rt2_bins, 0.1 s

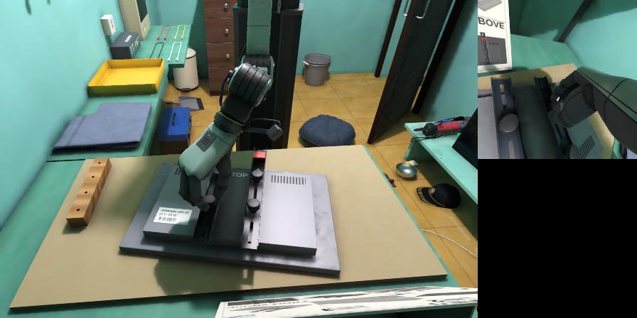R 676 -22 104, 0 0 -100, 73 -68 0, 22, tips 19 34 149, 31 75 150, 8 74 150, -13 48 79. Base. Camera 1128 142 595, -76 -16 -62, -20 98 -1

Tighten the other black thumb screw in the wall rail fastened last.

0 128 128 128 128 130 109 246 129 138 125 127 123 127 128 122 126 128 129 127 128 128 128
